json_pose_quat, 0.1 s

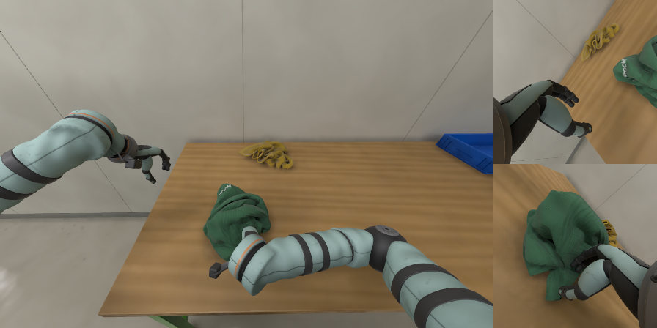R 403 -4 34, 2 -1 -100, 100 -3 2, 39, tips 12 13 104, 18 65 106, 3 65 105. L 541 255 202, 0 0 -100, -97 26 0, 44, tips 13 -11 105, 18 -68 105, 4 -68 105. Base. Head 0 28. Camera 184 2 525, 78 0 -63, 0 -100 0
{"right": {"position": [0.403, -0.004, 0.034], "rotation": [0.011, 0.719, 0.695, 0.007], "gripper": 0.039, "thumb": [0.012, 0.013, 0.104], "index": [0.018, 0.065, 0.106], "middle": [0.003, 0.065, 0.105]}, "left": {"position": [0.541, 0.255, 0.202], "rotation": [0.001, -0.608, 0.794, -0.001], "gripper": 0.044, "thumb": [0.013, -0.011, 0.105], "index": [0.018, -0.068, 0.105], "middle": [0.004, -0.068, 0.105]}, "base": [0.000, 0.000, 0.000], "head": [0.001, 0.488]}

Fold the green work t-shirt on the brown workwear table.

{"right": {"position": [0.403, -0.005, 0.023], "rotation": [0.010, 0.719, 0.695, 0.007], "gripper": 0.038, "thumb": [0.013, 0.014, 0.105], "middle": [0.004, 0.064, 0.105]}, "left": {"gripper": 0.043, "thumb": [0.013, -0.012, 0.104], "index": [0.018, -0.067, 0.105]}}
